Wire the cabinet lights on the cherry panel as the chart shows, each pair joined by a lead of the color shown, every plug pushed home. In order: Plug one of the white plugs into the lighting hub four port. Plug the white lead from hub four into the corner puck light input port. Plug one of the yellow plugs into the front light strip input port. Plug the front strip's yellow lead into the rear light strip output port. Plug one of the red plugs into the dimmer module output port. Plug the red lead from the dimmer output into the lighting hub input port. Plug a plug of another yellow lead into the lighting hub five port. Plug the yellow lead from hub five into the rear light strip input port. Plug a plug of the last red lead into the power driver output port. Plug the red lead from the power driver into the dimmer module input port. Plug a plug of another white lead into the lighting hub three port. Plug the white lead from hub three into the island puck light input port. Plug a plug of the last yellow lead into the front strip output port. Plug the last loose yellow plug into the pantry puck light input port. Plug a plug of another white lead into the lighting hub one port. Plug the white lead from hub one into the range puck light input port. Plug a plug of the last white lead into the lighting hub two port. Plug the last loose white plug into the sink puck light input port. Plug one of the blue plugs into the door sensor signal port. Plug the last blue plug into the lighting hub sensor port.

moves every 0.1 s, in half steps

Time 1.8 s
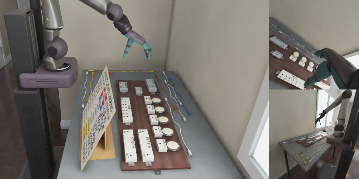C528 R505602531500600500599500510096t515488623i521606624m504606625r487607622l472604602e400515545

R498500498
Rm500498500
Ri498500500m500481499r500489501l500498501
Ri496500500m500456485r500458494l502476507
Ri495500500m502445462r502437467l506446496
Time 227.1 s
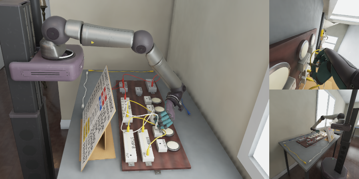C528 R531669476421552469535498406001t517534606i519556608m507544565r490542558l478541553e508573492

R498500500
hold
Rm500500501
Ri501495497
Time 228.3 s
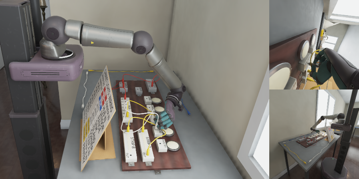C528 R531669476421552469535498406001t517535606i519556609m507545563r490543557l478541552e507574492

hold
R498504500
hold
Ri506476481m500500499
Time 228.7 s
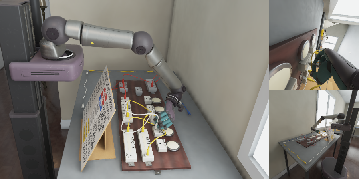C528 R531670476421552469535498406000t517536606i518556609m507545563r490543556l478542551e507575492

hold
hold
R498508502
R498512504
R498516504
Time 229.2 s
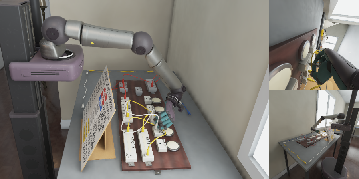C528 R531670476421552469535498406000t516536606i518557609m507545562r490543556l478542551e507575492

R498516504
R498516502
R498516502
hold
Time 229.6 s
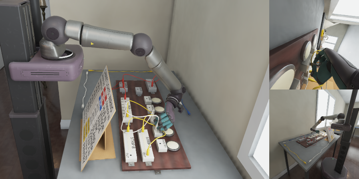C528 R531671477421552469535498406000t515536606i518557610m507545562r490543556l478542551e507577493

hold
hold
R498504500i506476481
R498498498500500500500t505516490i504483487m500500503r500499501l501499501
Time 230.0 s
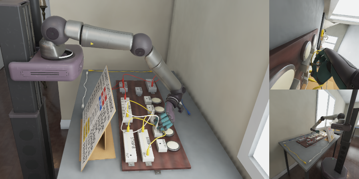C528 R531671477421552469535498406000t515536606i518557610m507545562r490543556l478542551e507577493

Rt503503497i501497495m500499506r500498504l501499503
R502496500t502493501i499508498m499499510r500499506l500498504
R518488506t502491501i499510499r500499505l501498507
R538476513t501490502i498511500m500500505
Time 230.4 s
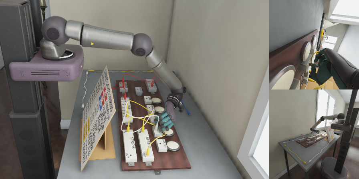C528 R533670477421552469535498406010t517529607i518565608m506544572r490541562l479539557e507577493

R561462522t500495500i499505500m500500502r500500502l500499504
R577450530498498498500t500499500i500501500m500500502r500500502
R571448540494492488500m500500501
R555448549487484476500t500501500i500499500r500500502
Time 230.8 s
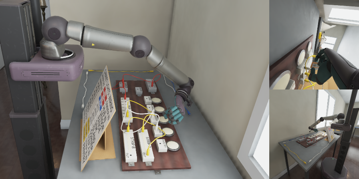C528 R545663482423554466537495407014t517527607i517567608m506544574r490541565l478539560e506581499

R544444565481476462500i500499500
R540438581477468449500r500499501
R533426603478464439500
R525420621480460433500t500501500i500499500
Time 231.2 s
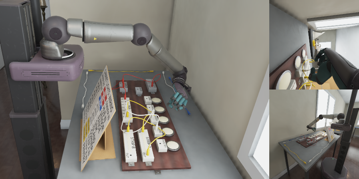C528 R552654495448567447548472417013t517528607i517567608m506544574r490540566l478539560e506570509

R509416636484460430500t500504498i501496498m500500499l501500499
R492420646490460430500t500502500i500497500m500500501l501500500e460406597
R472430649496456432500t500505498i501495498m500500499r500500499l500501499
R456440649500452434500t500499501i500501501m500500501r499500500l500501500
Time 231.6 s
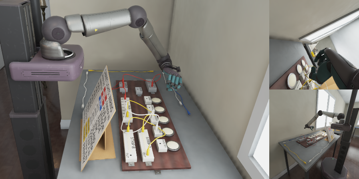C528 R553642519490576435550448431007t517531605i518563607m506543574r490540565l479539559e501554523

R442452645504446436500t500503499i500496499m500500499r500500499l500500499
R434464640507440440500t500498501i499501501m500500501r500500501l500500501
R429472634511434444500i500501501
R425480628515432450500t500498501
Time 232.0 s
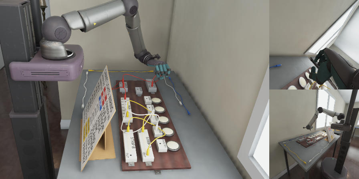C528 R545636542537574443551433446008t517530606i518564608m506543574r490540566l478539560e491544538

R423484624517428454500
R421490620519426460500
R419494616521424465500
R417498612523422471500
